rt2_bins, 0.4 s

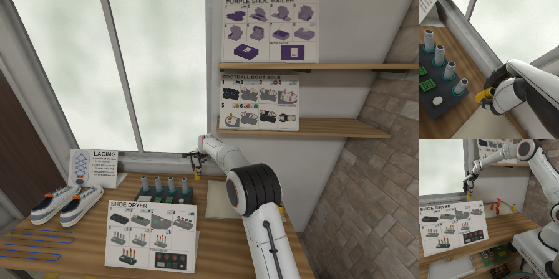R 784 302 243, 0 -1 -100, 91 42 -1, 27, tips 22 41 176, 33 89 178, 9 90 178, -14 60 80, -31 59 72. Base. Camera 34 165 853, 88 7 -46, 8 -100 0

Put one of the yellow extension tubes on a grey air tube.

0 122 215 149 130 128 124 232 128 128 128 128 128 128 128 128 128 128 128 128 128 128 128 128 128 128
